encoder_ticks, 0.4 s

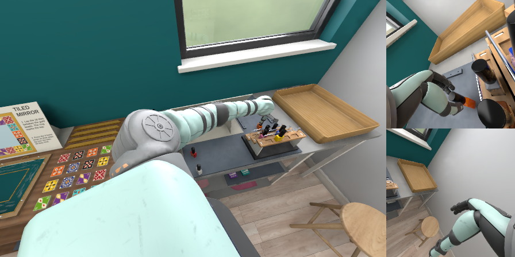R joints 117 73 -75 100 -120 102 -158, 495 -200 558, 0 0 -100, 100 0 0, 81, tips 13 -10 103, 18 89 104, 3 90 105. L joints 57 32 -42 36 52 -52 48, 674 340 81, 0 0 -100, -96 -28 0, 30, tips 13 -18 104, 17 -61 105, 3 -61 105. Torso joints 308. Base. Head 60 48. Camera 66 68 673, 29 58 -76, 86 -50 -6
3380,2878,1192,3185,679,3211,254,81,13,-10,103,18,89,104,3,90,105,2697,2413,1568,2455,2640,1461,2594,30,13,-18,104,17,-61,105,3,-61,105,308,0,0,2048,2729,2594

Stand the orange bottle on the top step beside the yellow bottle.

3380,2878,1192,3185,679,3211,255,81,13,-10,103,18,89,104,3,90,105,2699,2409,1567,2444,2639,1468,2588,30,13,-18,104,17,-61,105,3,-60,106,308,0,0,2048,2728,2593
